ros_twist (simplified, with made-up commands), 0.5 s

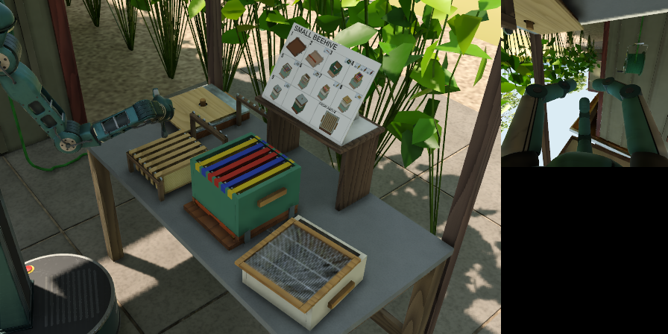R 533 183 251, 0 96 -28, -88 13 45, 30, tips 0 -23 152, 20 12 152, -20 11 153. Base. Camera 365 -1688 1360, 22 76 -61, 96 -27 1

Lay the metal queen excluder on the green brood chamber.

twist: {linear: {x: 0.000, y: 0.002, z: 0.000}, angular: {x: 0.00, y: 0.00, z: 0.00}}
gripper: {position: 0.030}
thumb: {thumb_x: 0.000, thumb_y: 0.000, thumb_z: 0.000}
index: {index_x: 0.000, index_y: 0.000, index_z: 0.000}
middle: {middle_x: 0.000, middle_y: 0.000, middle_z: 0.000}
cmd_vel: {linear: {x: -0.107, y: 0.008}, angular: {z: -0.304}}
